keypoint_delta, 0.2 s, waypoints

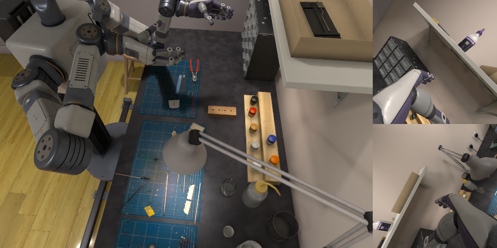R -49 433 587, 79 1 61, 59 27 -76, 96, tips 15 -12 123, 21 106 124, 4 106 125, -13 107 122, -28 104 102. L 136 529 847, 70 11 -71, -71 -3 -70, 96, tips 15 12 123, 21 -106 124, 4 -106 125, -13 -107 122, -28 -104 102. Base. Camera 958, 0 84 55, 100 0 0

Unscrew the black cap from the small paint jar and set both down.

R500500500 L541541470503514503498528507
